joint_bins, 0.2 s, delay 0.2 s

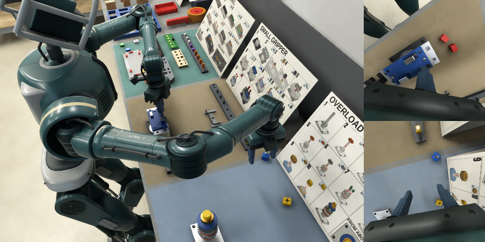R joints 97 40 -106 71 -81 81 -60, 568 -282 108, 0 -1 -100, 100 0 0, 63. L joints 89 31 -97 128 -96 84 -126, 312 74 87, 1 0 -100, 69 73 1, 0. Torso joints 410. Base. Camera 200 -889 938, 14 71 -69, 96 -26 -7

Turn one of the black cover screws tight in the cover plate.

128 128 128 128 128 128 128 145 129 128 127 128 129 128 88 0 128 128 128 128
